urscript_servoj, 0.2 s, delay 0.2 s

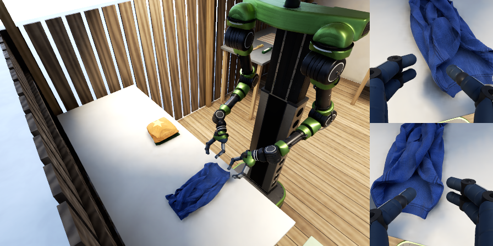R joints -9 -34 110 68 -50 29, 382 -83 91, 78 21 -58, 24 -97 -2, 42, tips 0 -30 145, 12 29 146, -12 29 146. L joints -8 -33 110 66 -51 29, 383 83 87, 78 -21 -59, -26 -96 0, 42, tips 0 30 145, 12 -29 147, -12 -29 146. Torso joints 747. Base. Camera 1015 551 1134, -43 -61 -66, -79 62 -5
servoj([-0.1544, -0.5913, 1.9235, 1.1843, -0.8690, 0.5132]) # right
rq_move(170) # right
set_thumb([0.000, -0.030, 0.145]) # right
set_index([0.012, 0.029, 0.146]) # right
set_middle([-0.012, 0.029, 0.146]) # right
servoj([-0.1472, -0.5813, 1.9149, 1.1598, -0.8905, 0.5066]) # left
rq_move(170) # left
set_thumb([0.000, 0.030, 0.145]) # left
set_index([0.012, -0.029, 0.147]) # left
set_middle([-0.012, -0.029, 0.146]) # left
set_torso([0.747])
set_base([0.000, 0.000, 0.0000])

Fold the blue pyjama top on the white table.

servoj([-0.1718, -0.6049, 1.8903, 1.2278, -0.8443, 0.4151]) # right
set_middle([-0.012, 0.030, 0.146]) # right
servoj([-0.1368, -0.5990, 1.8862, 1.2243, -0.8885, 0.4006]) # left
